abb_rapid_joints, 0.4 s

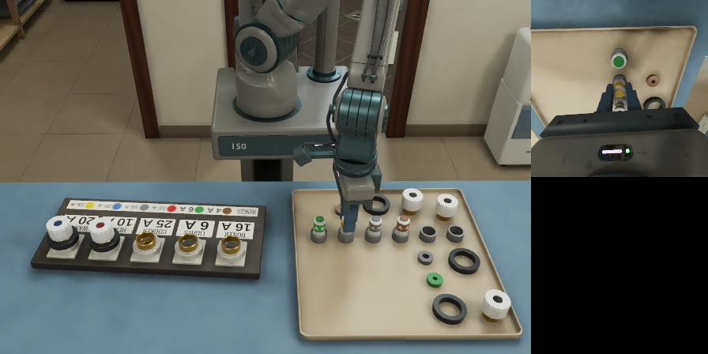R joints -61 36 -53 119 41 46 69, 472 138 51, 1 0 -100, -100 -5 -1, 21. Torso joints 473. Base. Camera 1145 -11 710, -77 0 -64, 1 100 -1
MoveAbsJ [-60.8,35.8,-53.4,118.6,41.2,45.6,69.0], vmax, fine, tool0;
g_MoveTo 20.6;
Set_torso [472.5];
Set_base [0.0,0.0,0.0];

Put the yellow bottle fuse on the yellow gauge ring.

MoveAbsJ [-64.2,27.9,-60.1,115.3,30.4,54.0,70.1], vmax, fine, tool0;
g_MoveTo 0.0;
